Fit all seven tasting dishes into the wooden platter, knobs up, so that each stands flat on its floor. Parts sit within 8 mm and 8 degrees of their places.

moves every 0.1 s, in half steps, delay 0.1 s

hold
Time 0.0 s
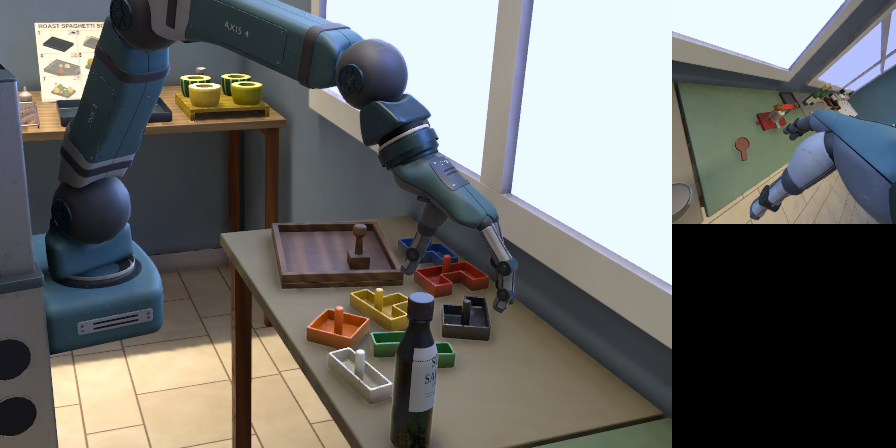C521 R534591452500600500578500437096t515488623i524605624m506606625e440532522

hold
Ri501500500
Ri502500500m501500500
Rm502500500
Rm502500500
hold
Ri501500500
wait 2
R500496500
R500486500e500488500
R500474500e500472500
R500462500e500458500
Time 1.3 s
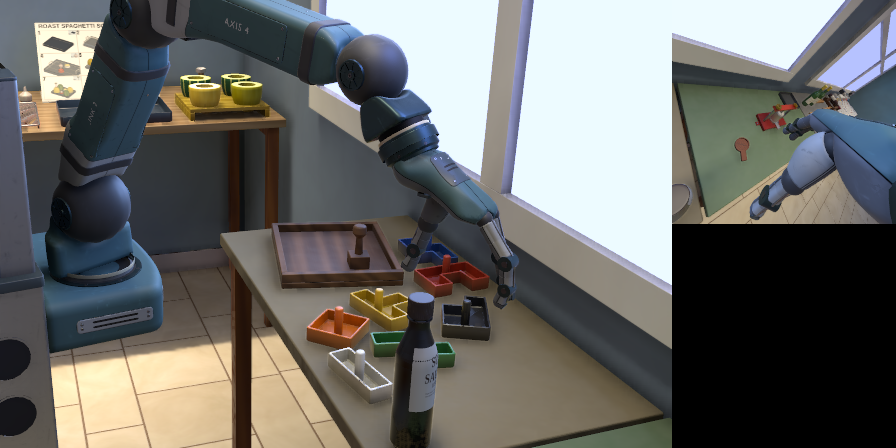C521 R534588452500600500578500437096t515488623i524605624m506606625e440529522

R500452500e500454500
R500442500e500454500
R500446500e500456500
R500454500e500456500
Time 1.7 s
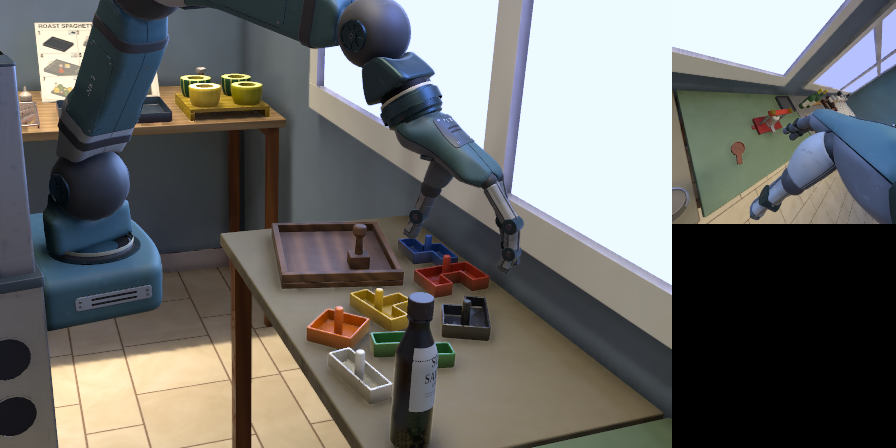C521 R534577452500600500578500437096t515488623i524605624m506606625e440520522

R500458500e500456500
R500458500e500456500
R500458500e500456500
R500458500e500456500
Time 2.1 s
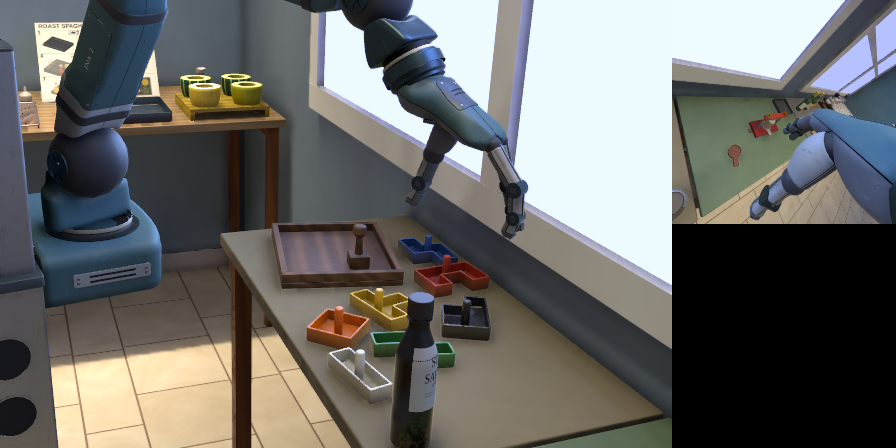C521 R534570452500600500578500437096t515488623i524605624m506606625e440513522

R500458500e500456500
R498456500e500456500
R500456500e500456500
R500456500e500456500
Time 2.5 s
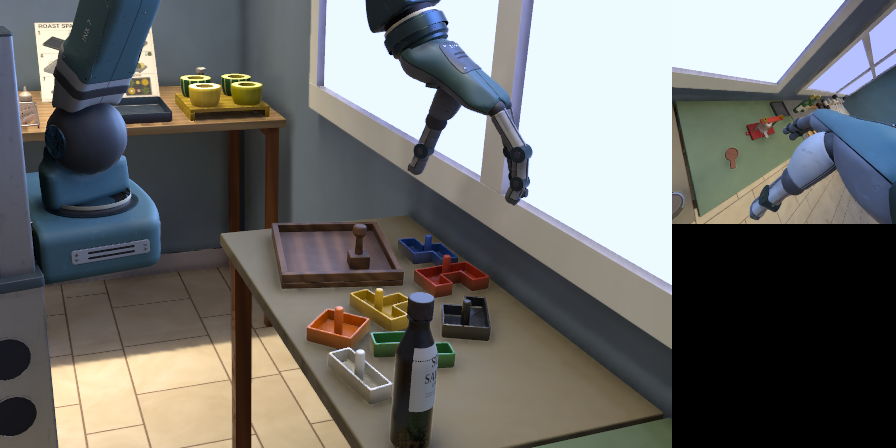C521 R534561452500600500578500437096t515488623i524605624m506606625e440504522

R500456502e500456500
R500462502e500458500
R500472500e500460500
R500488500e500476500
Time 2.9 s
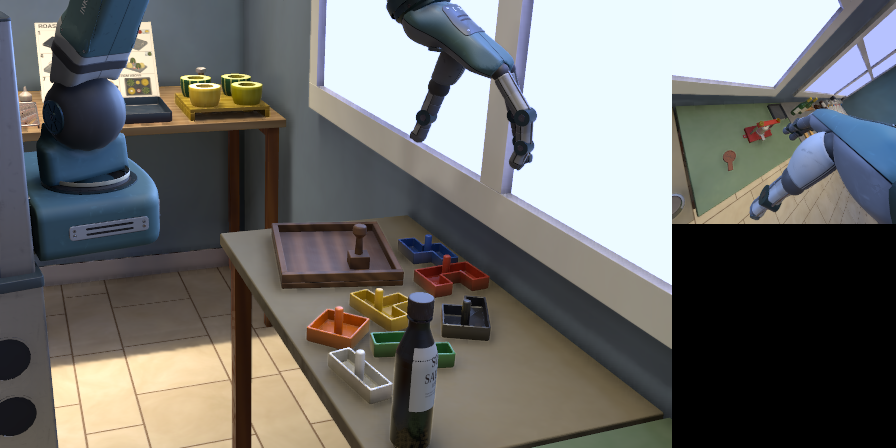C521 R534552452500600500578500437096t515488623i524605624m506606625e440493522

hold
hold
R500496500
hold
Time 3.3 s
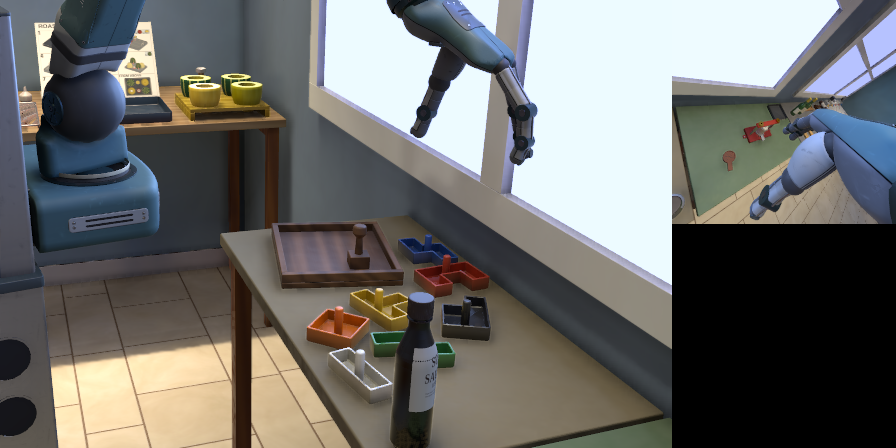C521 R534551452500600500578500437096t515488623i524605624m506606625e440492522

R500500500t500503501i500496501m500497500
R504508514t500511501i500485501m500488500
R507520529502498498500t500511501m500488500
R512538553502494498500t500512500i500489500m500488500
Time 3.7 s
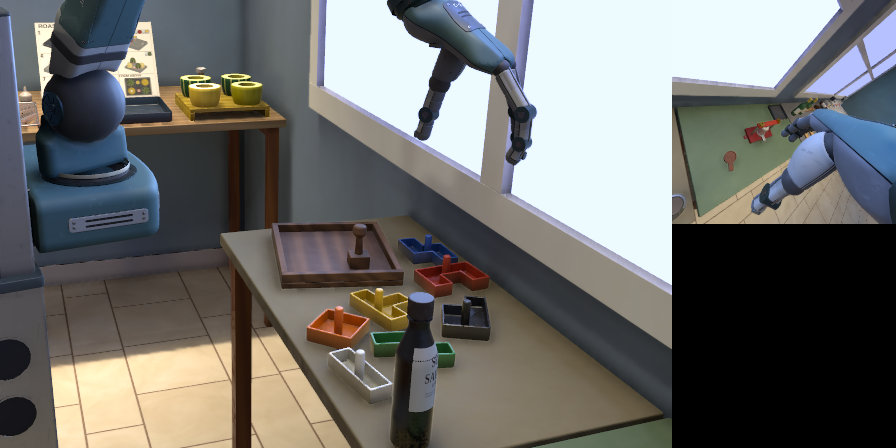C521 R535553453501600501578500437087t515495625i524595626m506599625e440492522

R516552573502492498500t500511500i500489500m500488500
R519562586504492498500t500512500i500488500m500488500
R520564590504492498500t500513500i500489500m500488500
R522564590504490496500t500511500i500488500m500488500
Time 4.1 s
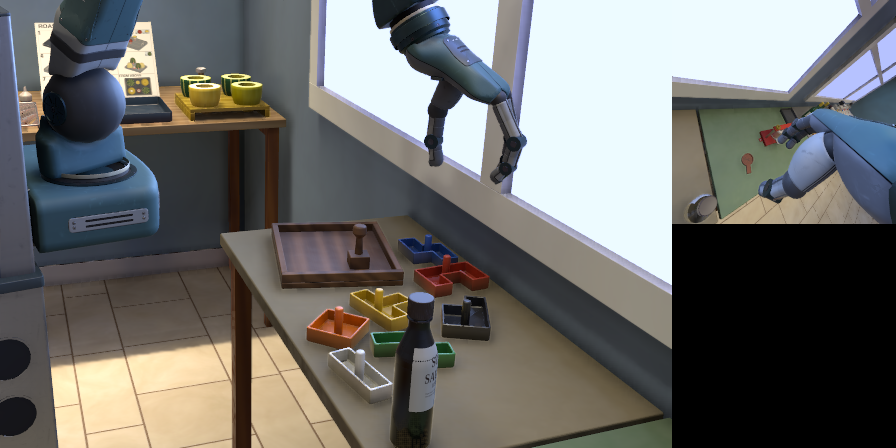C521 R538565471502600503582500442054t515511625i524579626m506582625e439490528

R522564592504490496500t500510500i500489500m500488500
R522566594506490497500t500509500i500494500m500493500
R522566592506490497500t500508500i500496500m500495500
R522566592506488497500t500503500m500496500
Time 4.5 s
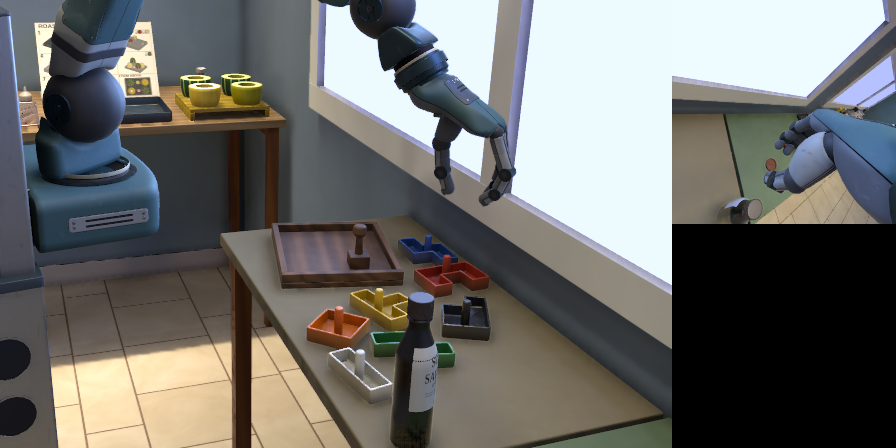C521 R542577487504600506585499448034t515522625i524569626m506571625e440489531

R522566592504488498500t500500499m500499500
R522564592506488497500t500505499i500497499m500497499
R522566594506490497500t500502500i500500499m500499500
R520566594506488497500i500501500
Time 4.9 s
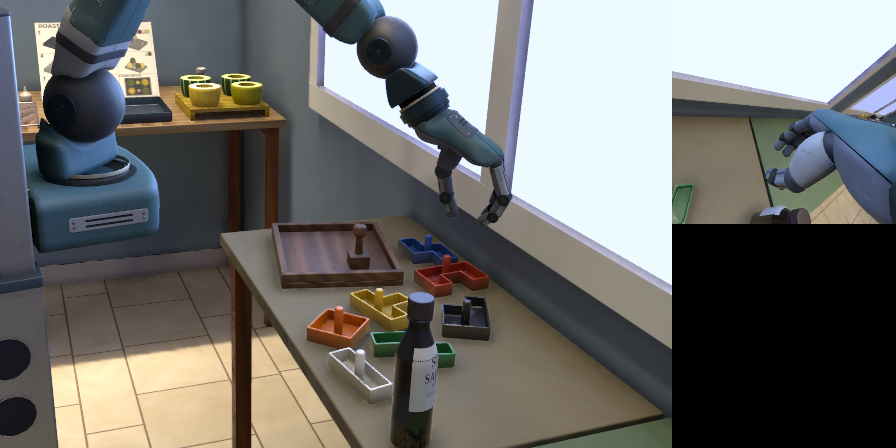C521 R547593508505599510590499456026t515526624i524566625m506568625e447492534

R520566592506488497500
R522566592506488497500
R522566594506488497500
R522566594506488497500
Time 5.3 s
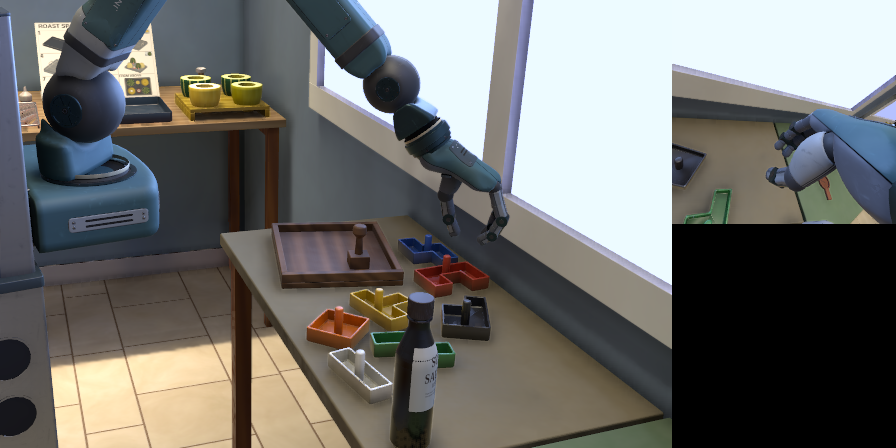C521 R551605524506599513593499462027t515526624i524568625m506568625e453495537

R520564592506488497500
R520566592506488497500
R520566592506490499500
R522564590506490499500
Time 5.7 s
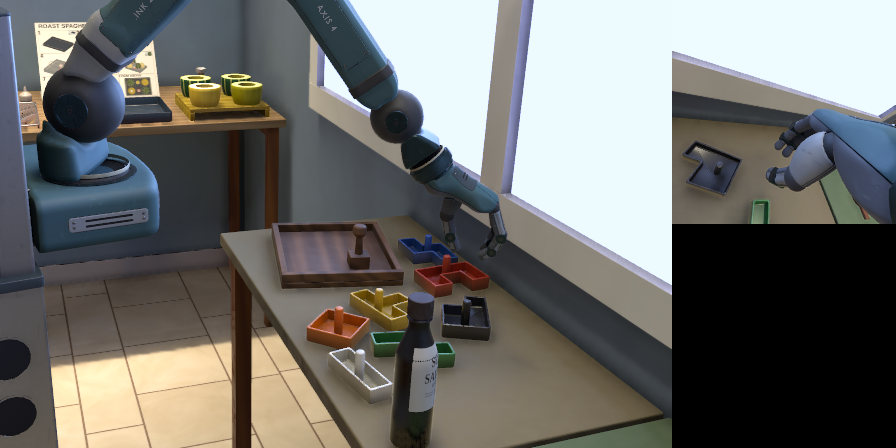C521 R555620545505598518596500471027t515526624i524568625m506568625e466503543

R519560584506490497500
R513556563504492498500
R506546534
R503528512
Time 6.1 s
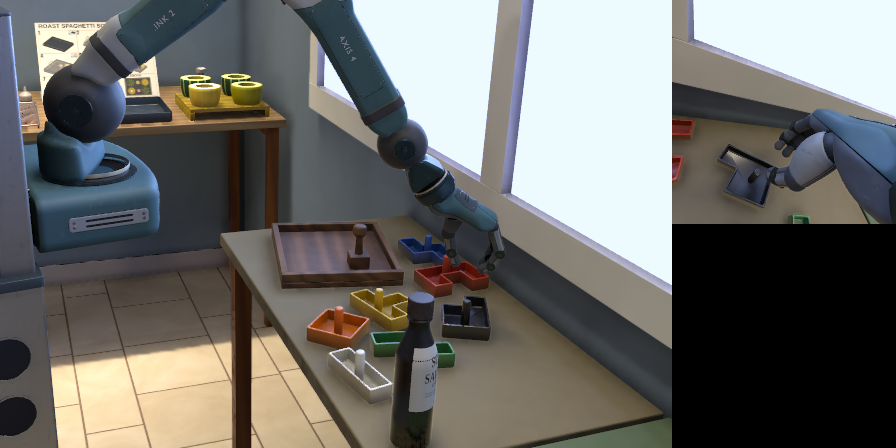C521 R558632557505598520597500476027t515526624i524568625m506568625e474511548

R500512504
hold
hold
R498510502
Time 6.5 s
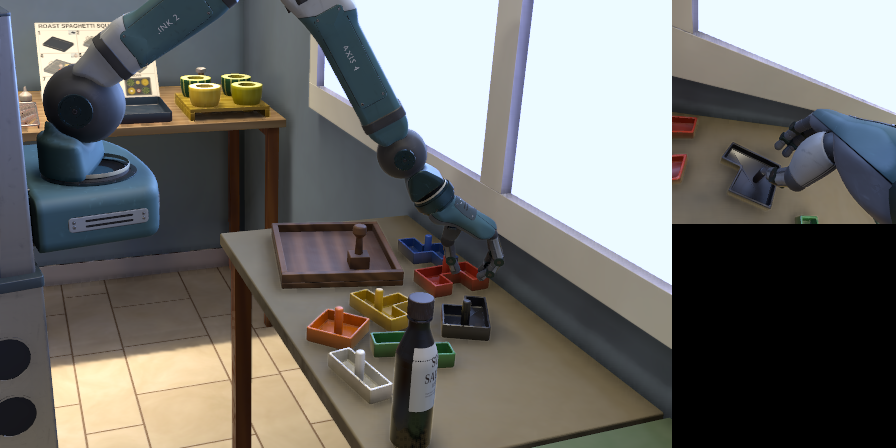C521 R558633558505598521597500476027t515526624i524568625m506568625e474512549

R497522506
R497526508500498500500
R497524506
R496516502
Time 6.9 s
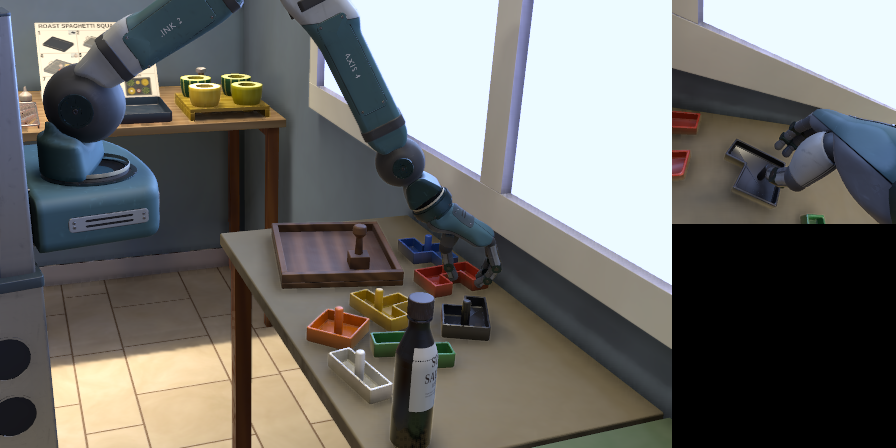C521 R558638559505598521597500477027t515526624i524568625m506568625e477515549

R498506500
hold
hold
R502514500500500502500
R502528500t500504500i500495500m500496500
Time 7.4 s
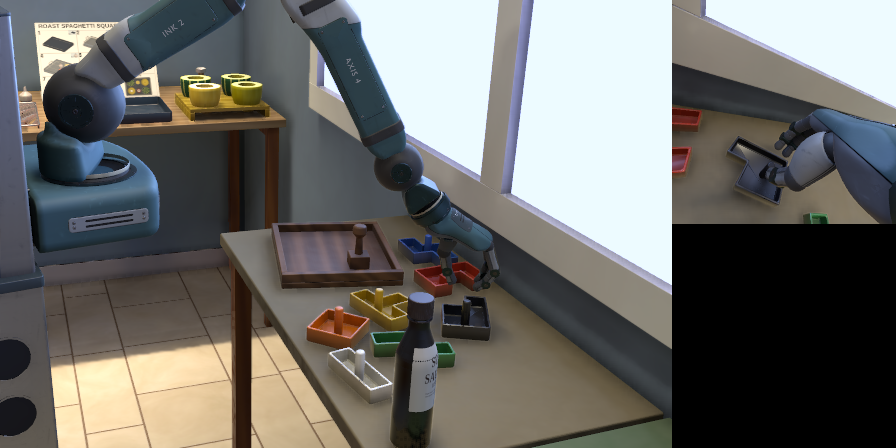C521 R558640559505598521597500477027t515526624i524568625m506568625e478516549

R500536500t500504499i500498499m500498499
R500534500t500504500i500496500m500497500
R500532500t500503500i500498500m500498500
R500528500t500501500
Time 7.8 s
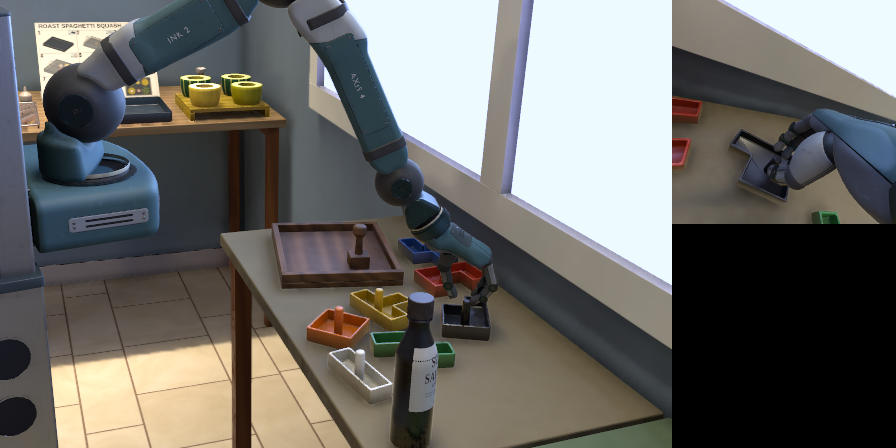C521 R558647559504598521597500477019t515530624i524564625m506564625e481521549

R500518498t500503499m500498499
Rt500499500m501500500
hold
Rt500502501i500495500m500496501
hold
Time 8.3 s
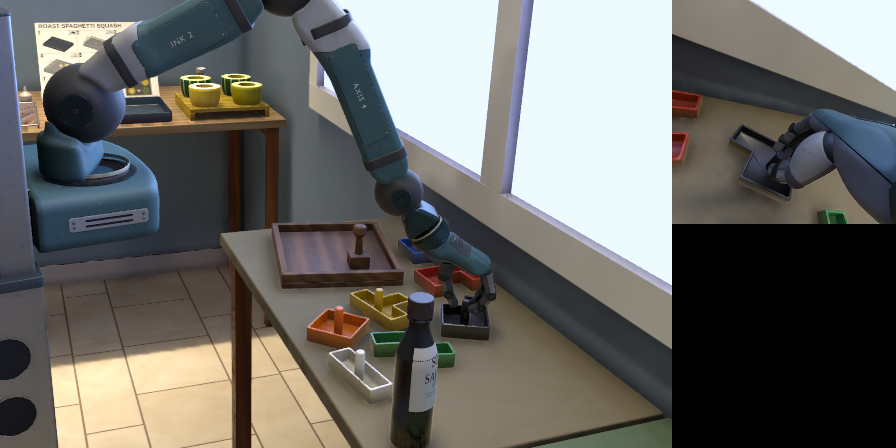C521 R558649559505598521597500477018t515531624i524563625m507563625e482522549

Rt500504500i500495500m500495500
Rt500505500i500495500m500494500
Rt500505500i500495500m500494500
Rt500501500i500498500m500499500
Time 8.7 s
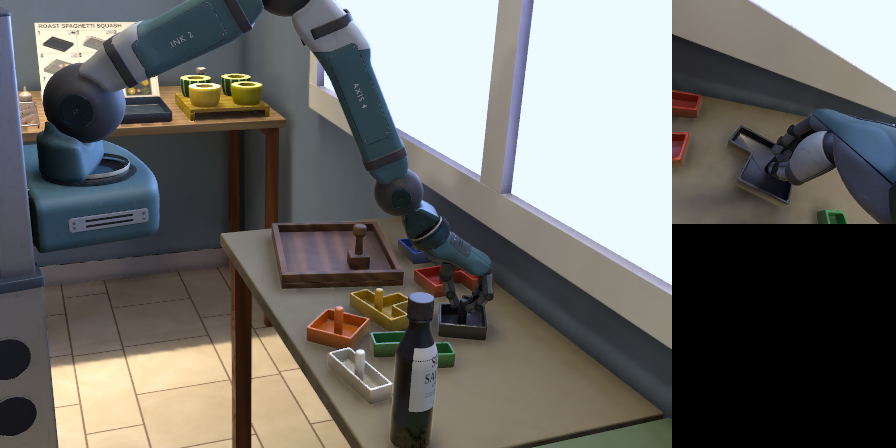C521 R558649559505598521597500477008t516534625i524557626m507557626e482522549

Rt500505498i499498499m500498498
Rt501510496i498496498m499496497
Rt501513496i498495498m499494497
Rt501512496i499495498
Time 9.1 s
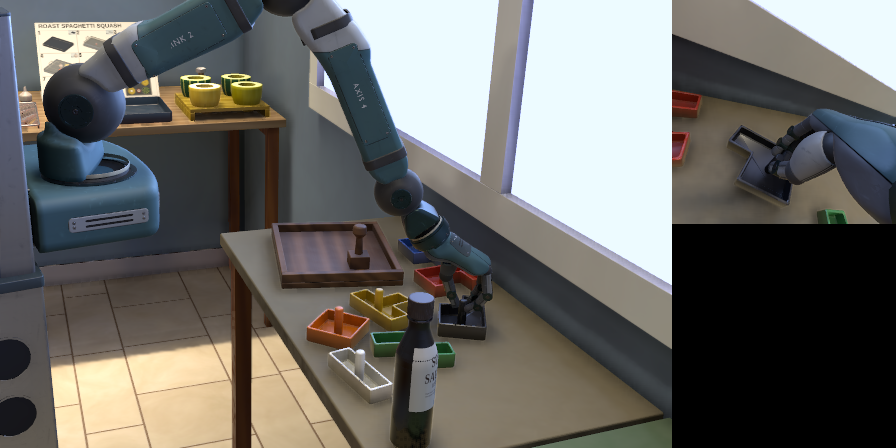C521 R558649559505598521597500477007t515535624i523556625m506557625e482522549

Ri499494498m500494497
hold
hold
R500478502
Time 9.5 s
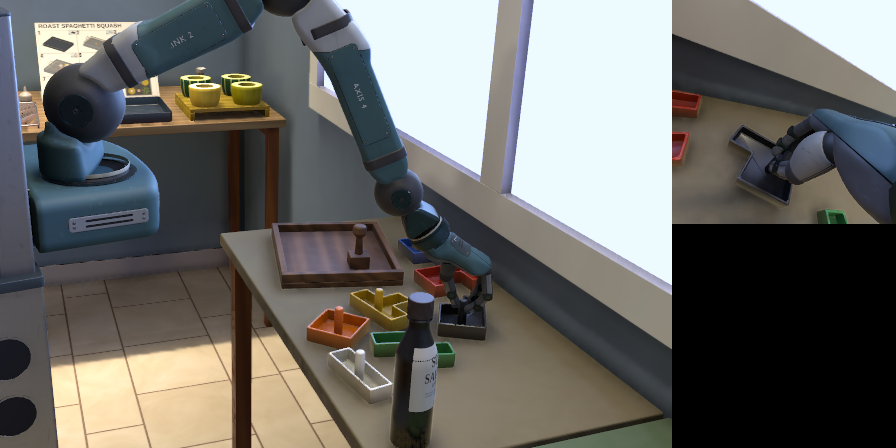C521 R558649559505598521597500477006t515535624i524556625m506557625e482522549

R500454502
R500428500
R498412500
R498402502
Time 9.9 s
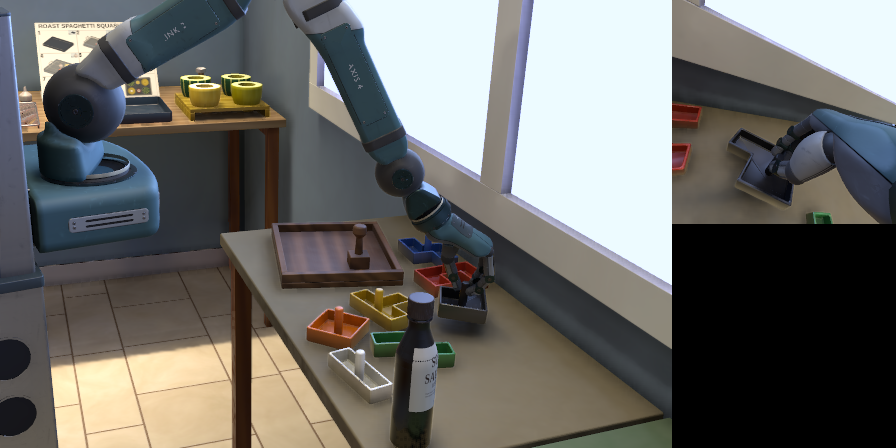C521 R558636559505598521597500477006t516536624i524556626m506557625e476513549

R491406507498496502500
R466424522489482507500
R438446539481466512500
R417468553475454515500
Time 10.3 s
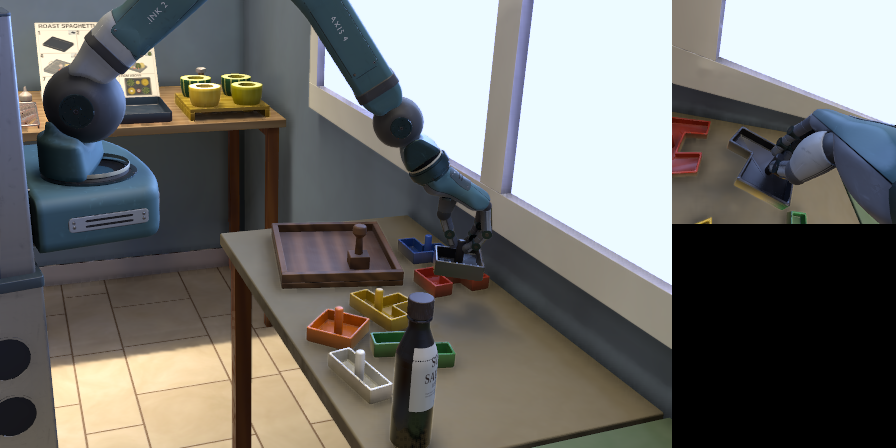C521 R551621563498599514599503489006t516536624i524556626m506557625e464502550

R406482559474448517500
R402492561474444517500
R400492563476442517500
R400494565476440517500
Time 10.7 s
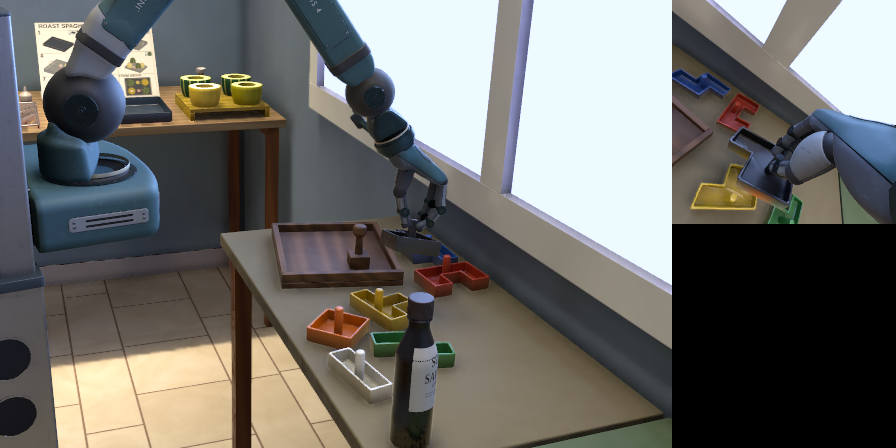C521 R531618574486599492595515526006t516536624i524556626m506557625e454495555

R400494565476438517500
R398494565477434515500
R398494565477432515500
R398494563479432514500
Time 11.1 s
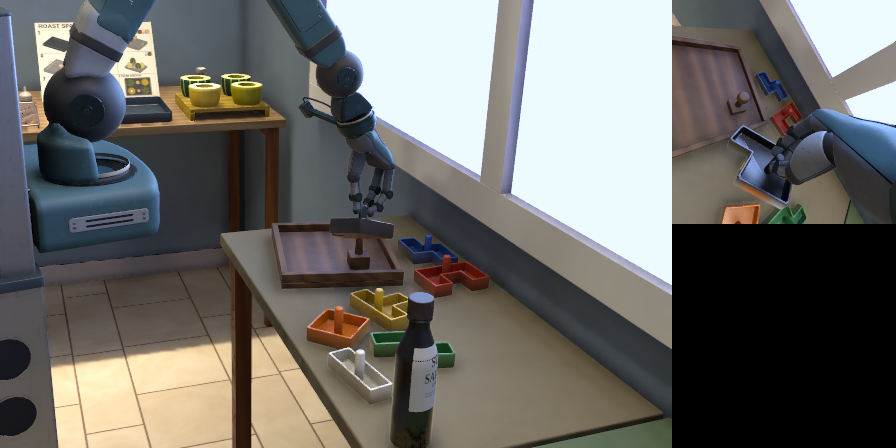C521 R510616585486594469572531562006t516536624i524556626m506557625e445491560

R400494561479432514500
R402496559481430512500
R404496559483430512500t499511497
R406496557483432512500
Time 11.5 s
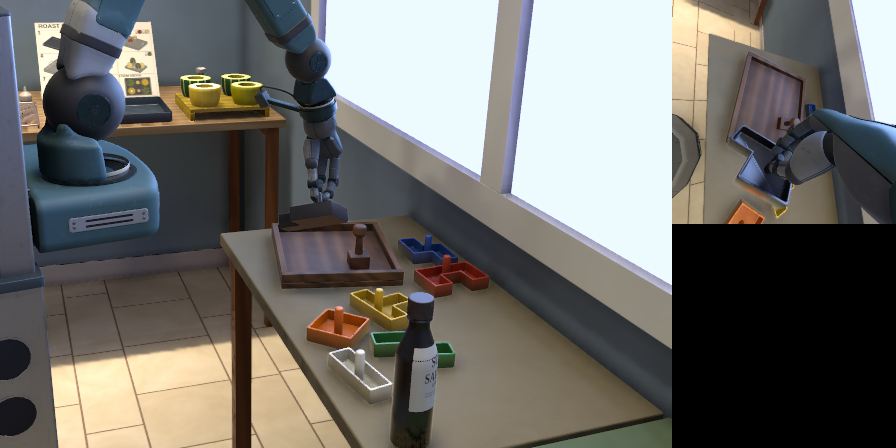C521 R491615595498588452533546583006t516536624i524556626m506557625e437489564

R405494555483430512500
R407496554485430510500
R411498554485430510500
R413498552485430510500
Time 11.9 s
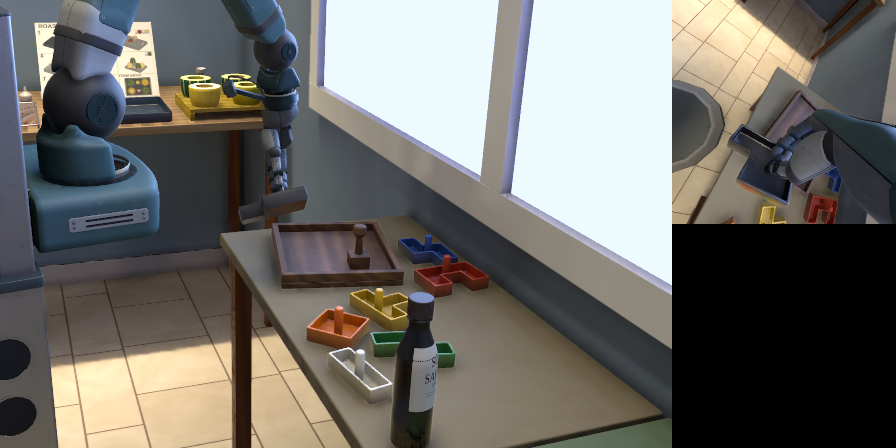C521 R474614605518583447487556582006t515536624i524556625m506557625e431488568

R413498548485430510500
R410500544487430509500
R412500546487430509500
R419502551487430509500
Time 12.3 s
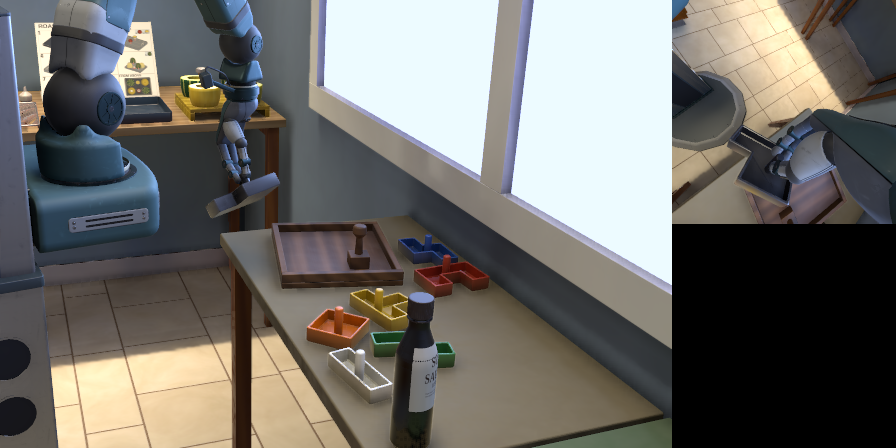C521 R456613615538579453448561560006t515536624i524556625m506557625e425488573

R424502559485428510500
R422504559485428510500
R420506557487430509500
R417506551487430509500
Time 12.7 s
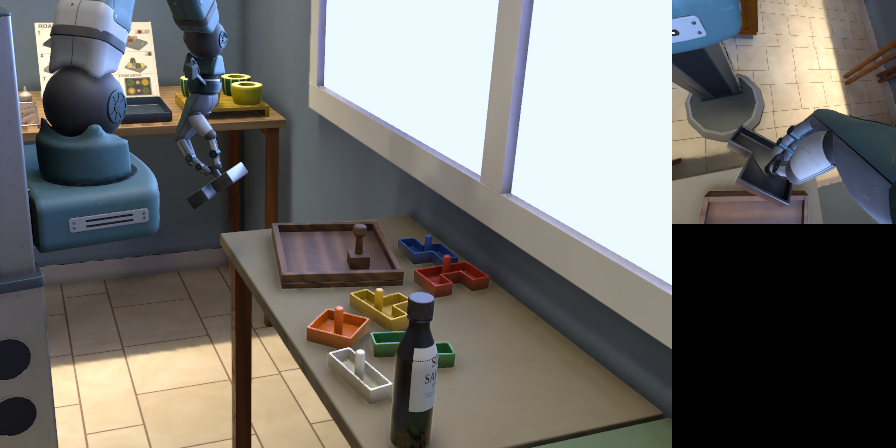C521 R440614627554578468423561520006t515536624i524556625m506557625e420491583

R415506548485430510500
R412508542483430510500
R410508538483430510500
R409508532483430512500
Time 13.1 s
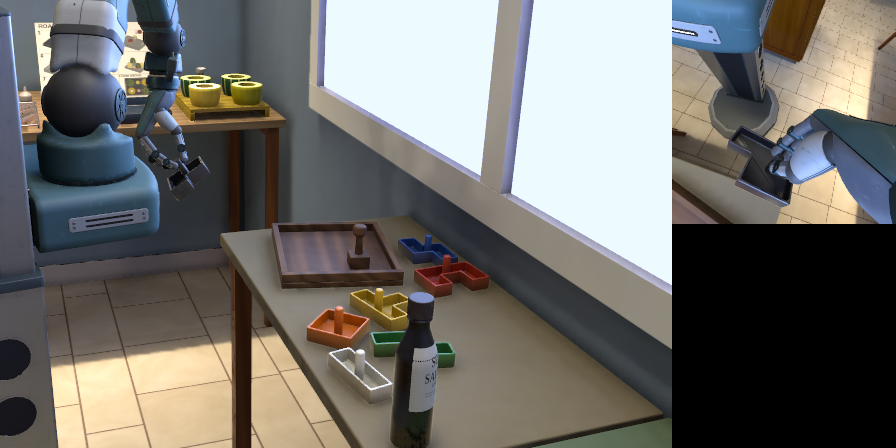C521 R424615636559580485420556479006t515536624i524556625m506557625e414494590

R409506528481432512500
R410506526481432512500
R409506530479434512500
R408506538477434515500
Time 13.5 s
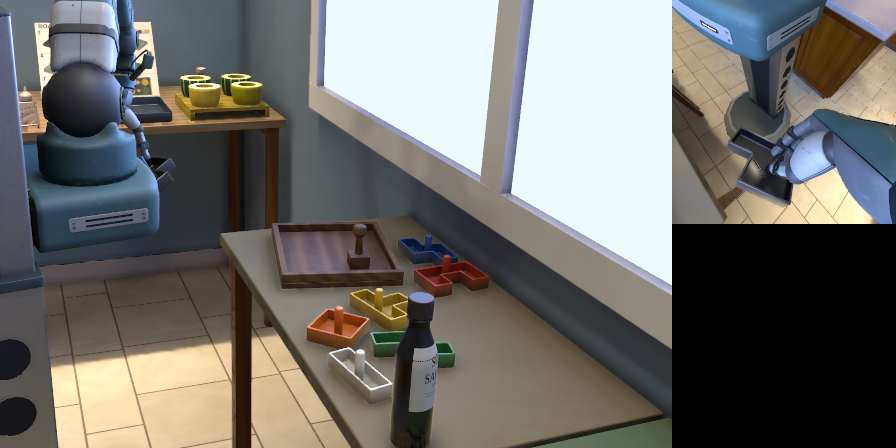C521 R402617643553584504440541431006t515536624i524556625m506557625e401502599

R406506546477436515500t501511496
R407506552475440515500
R405506553475442515500
R403506555474444517500
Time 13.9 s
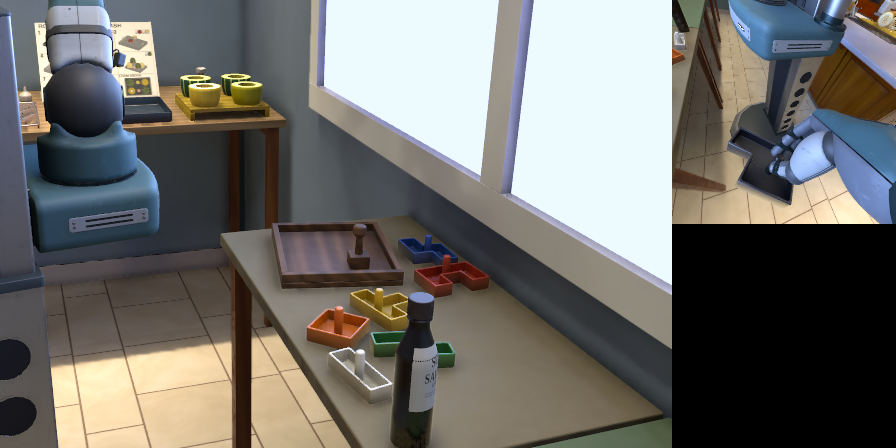C521 R382618654541591510474522406006t515536624i524556625m506557625e388514608

R403506555474446517500
R407506554474450517500
R411506552475454515500
R428504540479466512500
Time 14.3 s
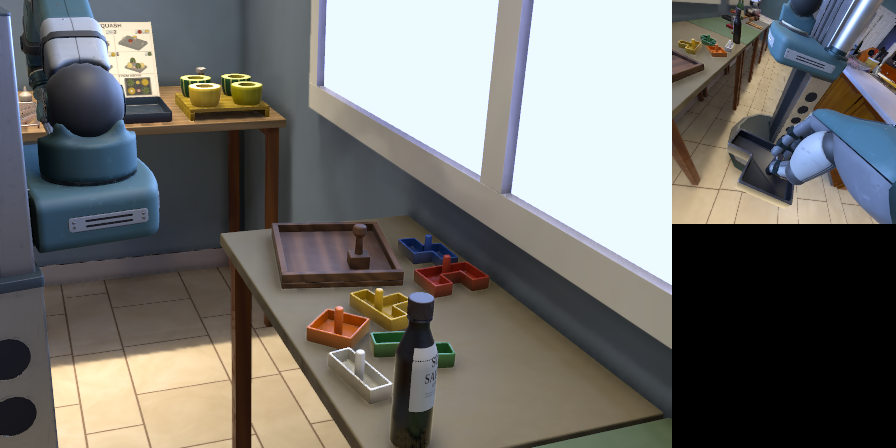C521 R362620665527596504508502400006t515536624i524556625m506557625e377534617

R451504527487476509500
R475500513494488505500
R492498505498496502500
hold
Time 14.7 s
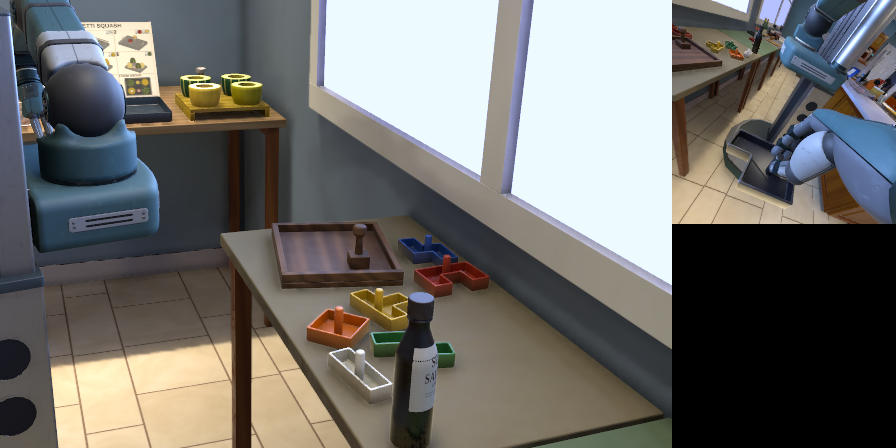C521 R355620668523597500520495402006t515536624i524556625m506557625e373545619

hold
hold
B500500496
B500500488
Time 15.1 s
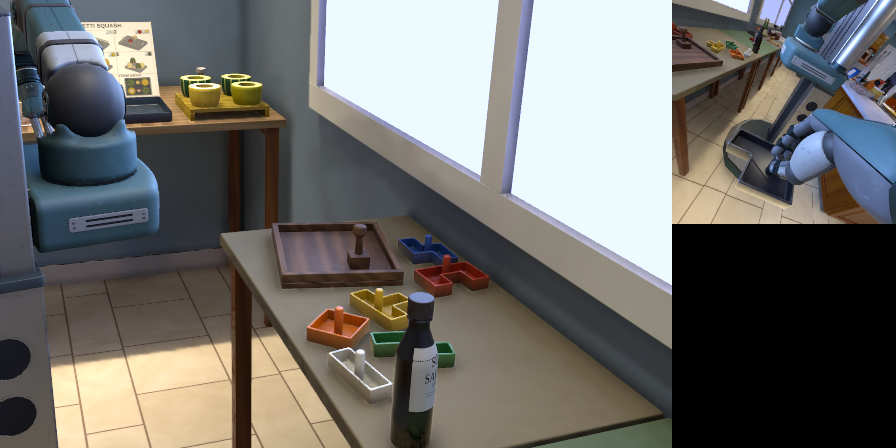C521 R355620669523597500519495402006t515536624i524556625m506557625e373545620

B500500479
B500500470
B500500461
R502498500 B500500453
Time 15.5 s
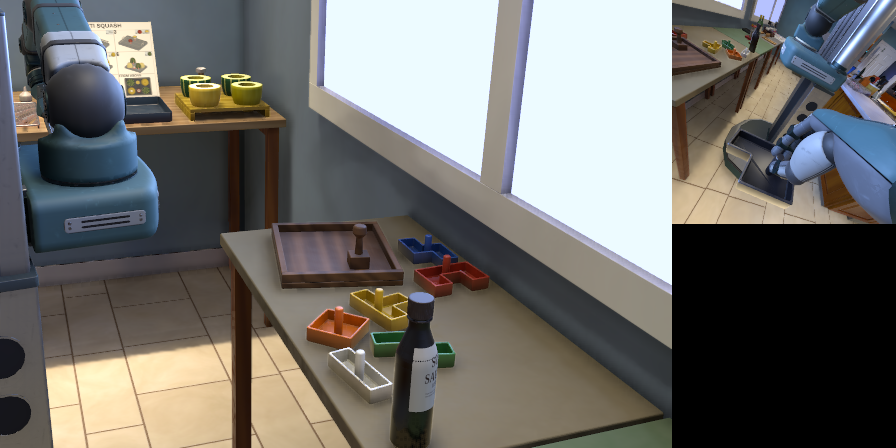C521 R366620671523597498511496401006t515536624i524556625m506557625e379545621

B500500447
B500500440
R502500500 B500500433
B500500428
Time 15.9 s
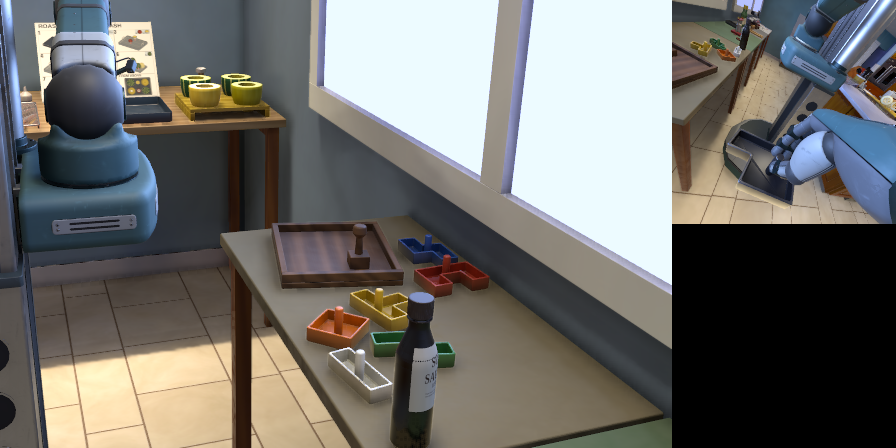C521 R385620675522597495497495400006t515536624i524556625m506557625e390545623

B500500424
B500500420
R500498498 B500500417
B500500415
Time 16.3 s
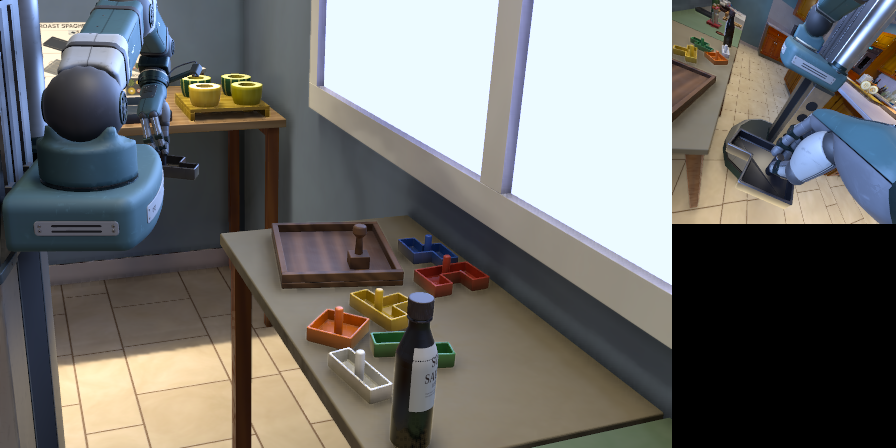C521 R420620673520597489472495404006t515536624i524556625m506557625e413545622

B500500413
B500500413
B500500413
B500500415
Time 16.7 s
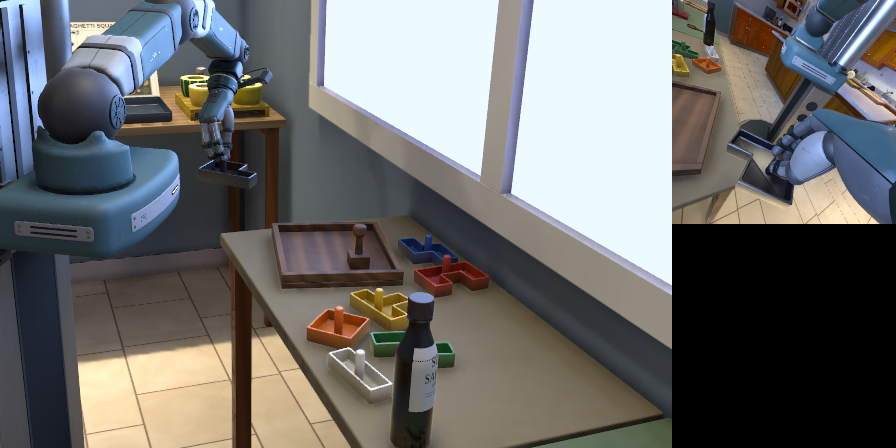C521 R449620665517597485452495413006t515536624i524556625m506557625e428545617

B500500418
B500500422
B500500426
B500500431
